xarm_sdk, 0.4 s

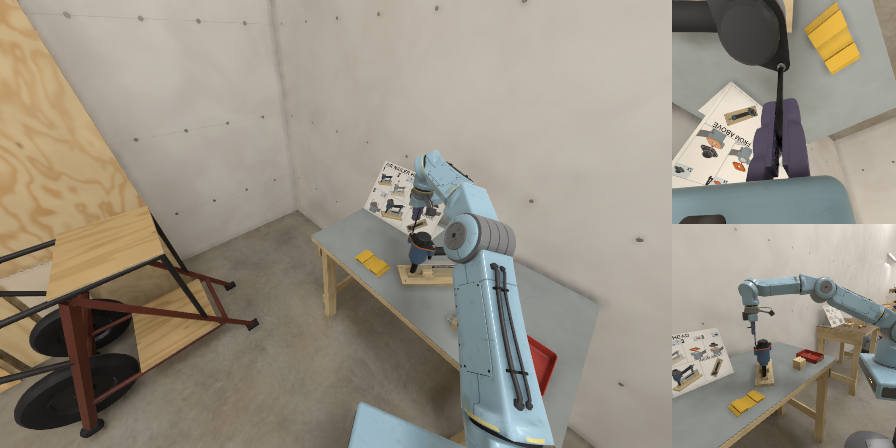R 728 165 1093, -1 0 -100, -56 83 0, 4. Camera 20 214 1583, 73 27 -63, 34 -94 0
arm.set_servo_cartesian([728.0, 165.1, 1093.5, 179.9, -0.4, -145.6])
arm.set_gripper_position(50)

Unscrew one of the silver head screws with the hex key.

arm.set_servo_cartesian([730.4, 161.7, 1093.1, 180.4, -0.4, -193.7])
arm.set_gripper_position(0)
